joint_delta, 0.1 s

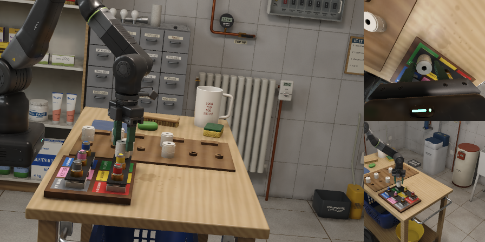R joints 27 38 90 0 52 -66, 458 -273 940, 0 0 -100, 63 -78 0, 50. Torso joints 476. Base. Camera 502 -1957 1447, 7 97 -24, 99 -4 10

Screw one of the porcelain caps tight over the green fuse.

R500500500500502250500
